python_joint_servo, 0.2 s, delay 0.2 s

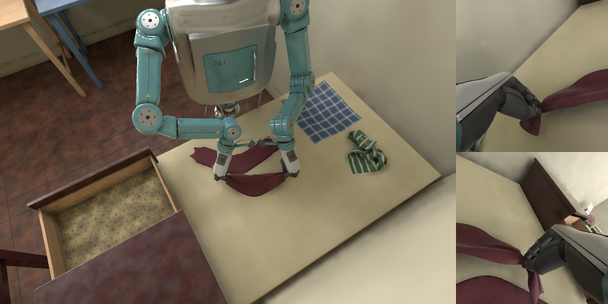R joints 71 21 -103 100 35 -97 128, 450 -120 62, 0 0 -100, 76 -65 0, 0, tips 15 35 125, 20 51 125, 4 49 125. L joints 27 13 -39 98 -6 -85 54, 502 129 61, 0 0 -100, -96 -26 0, 0, tips 14 -36 126, 21 -52 126, 4 -51 126. Torso joints 368. Base. Camera 836 -164 1005, -46 8 -89, 24 97 -3
right.servo_j([1.247, 0.373, -1.797, 1.753, 0.602, -1.691, 2.236])
right.gripper.move(0.000)
right.move_thumb(0.015, 0.035, 0.125)
right.move_index(0.020, 0.051, 0.125)
right.move_middle(0.004, 0.049, 0.125)
left.servo_j([0.478, 0.227, -0.685, 1.707, -0.098, -1.486, 0.942])
left.gripper.move(0.000)
left.move_thumb(0.014, -0.036, 0.126)
left.move_index(0.021, -0.052, 0.126)
left.move_middle(0.004, -0.051, 0.126)
torso.move(0.368)
base.move(0.000, 0.000, 0.000)

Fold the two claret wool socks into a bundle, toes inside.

right.servo_j([1.227, 0.527, -1.886, 2.030, 0.498, -1.725, 2.285])
right.move_thumb(0.017, 0.054, 0.118)
right.move_index(0.020, 0.039, 0.121)
right.move_middle(0.004, 0.044, 0.123)
left.servo_j([0.327, 0.195, -0.788, 1.912, -0.272, -1.683, 1.101])
left.move_thumb(0.016, -0.058, 0.118)
left.move_index(0.020, -0.039, 0.121)
left.move_middle(0.005, -0.043, 0.122)
